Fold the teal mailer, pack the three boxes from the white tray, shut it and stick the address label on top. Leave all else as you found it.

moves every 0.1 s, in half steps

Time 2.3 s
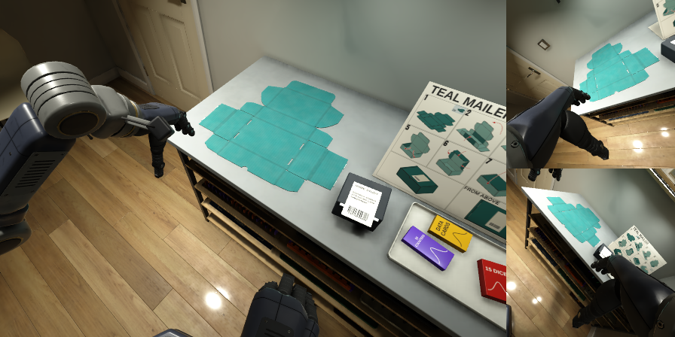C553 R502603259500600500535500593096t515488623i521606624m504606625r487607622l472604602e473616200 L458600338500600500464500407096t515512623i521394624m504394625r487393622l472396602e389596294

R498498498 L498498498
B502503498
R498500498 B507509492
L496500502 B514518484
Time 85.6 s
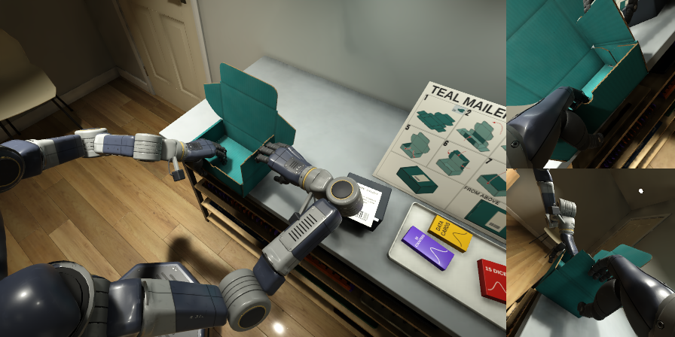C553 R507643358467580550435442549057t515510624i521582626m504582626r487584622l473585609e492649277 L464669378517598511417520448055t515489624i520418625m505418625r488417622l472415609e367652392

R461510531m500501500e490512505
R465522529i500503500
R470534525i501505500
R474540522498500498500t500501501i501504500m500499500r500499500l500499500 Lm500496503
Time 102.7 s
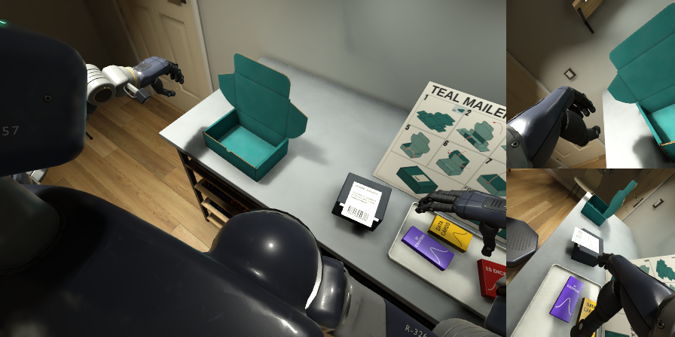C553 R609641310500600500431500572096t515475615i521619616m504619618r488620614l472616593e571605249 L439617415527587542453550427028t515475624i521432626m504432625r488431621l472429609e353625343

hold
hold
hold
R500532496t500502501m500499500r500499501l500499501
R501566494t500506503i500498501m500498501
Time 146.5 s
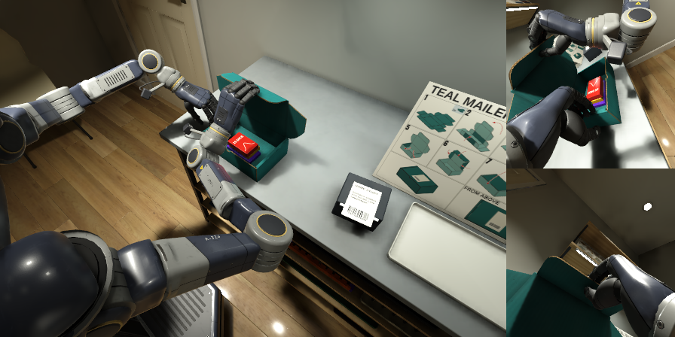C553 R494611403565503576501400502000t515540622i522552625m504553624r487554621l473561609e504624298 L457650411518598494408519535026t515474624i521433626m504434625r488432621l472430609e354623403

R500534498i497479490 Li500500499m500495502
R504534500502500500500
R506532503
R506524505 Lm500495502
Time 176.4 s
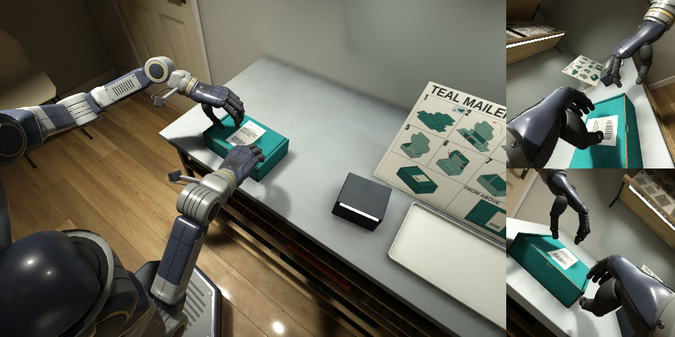C553 R492642359525586543537450578038t515520624i521573626m504574625r487574622l473576610e446664265 L480634393541591488413542526044t517485625i521427626m504426625r487426621l472424610e366627401

R575440466483496515500 L420470537e442500495
R571444466485496515500 L418470537e444500493
R544464476489498509500 L419472535e446498493
R515486491 L419472535e449496491
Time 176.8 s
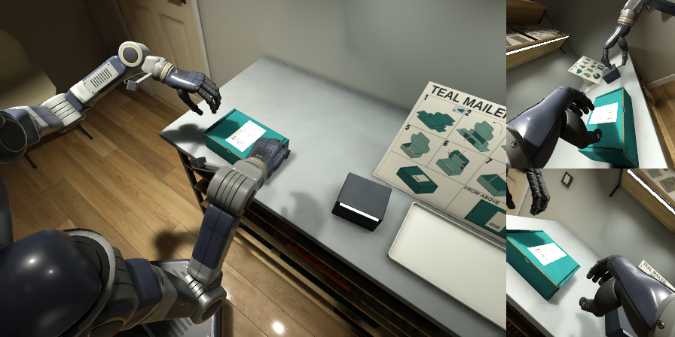C553 R506631352516593534539462584040t515519624i521574626m504575625r487574622l473577609e467659281 L460627402541590488413543526040t515481624i521426626m504426625r487425621l472423610e353628400

L417472535e453494490
R498500498500500500500 L421472533e459494490
L450482522e476494496
hold
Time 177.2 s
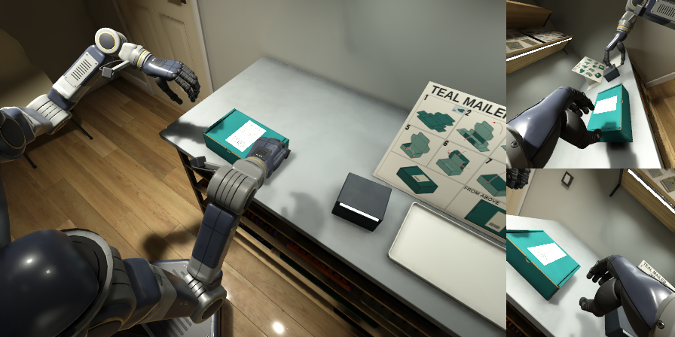C553 R506631352516593534539463584040t515519624i521574626m504575625r487574622l473577609e467659281 L447623409541590488413543526040t515481624i521426626m504426625r487425621l472423610e344627397

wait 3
R498498498
R498498498
R498498498
L498498496
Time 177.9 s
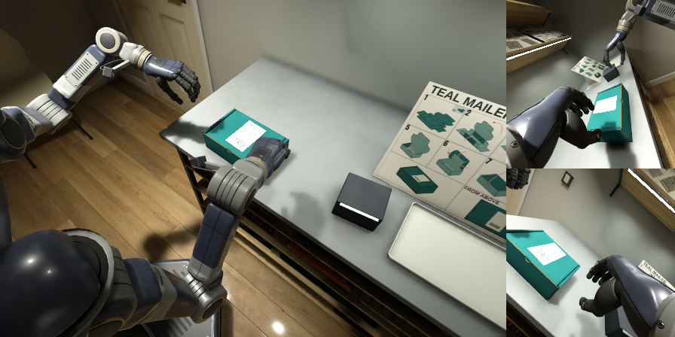C553 R506631352516593534539463584040t515519624i521574626m504575625r487574622l473577609e467659281 L447623408541591488413542526040t515481624i521426626m504426625r487425621l472423610e344626398

hold
hold
L500500498
hold
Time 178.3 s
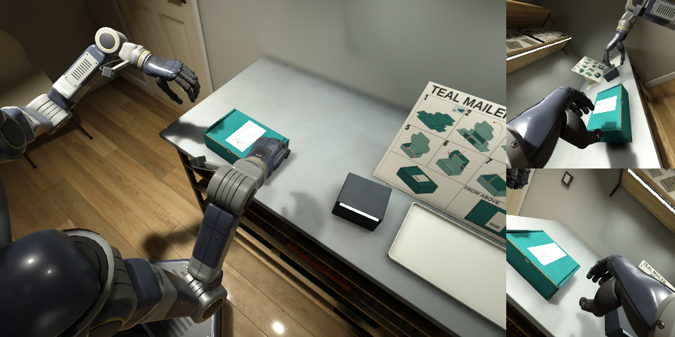C553 R506630352516593534539463584040t515519624i521574626m504575625r487574622l473577609e467659281 L447623408541591488413542526040t515481624i521426626m504426625r487425621l472423610e344627397

hold
hold
hold
hold
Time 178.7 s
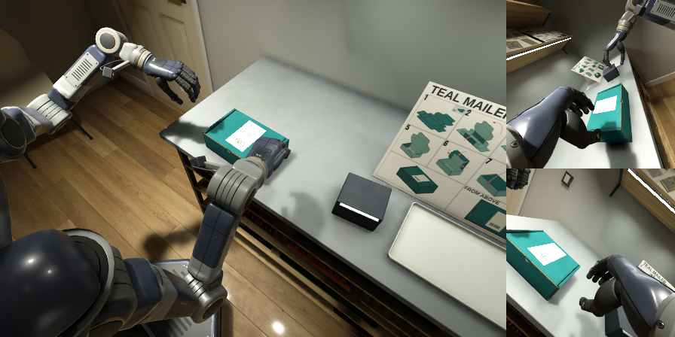C553 R506630352516593534539463584040t515519624i521574626m504575625r487574622l473577609e467659281 L447623408541591488413542526040t515481624i521426626m504426625r487425621l472423610e344627397

done
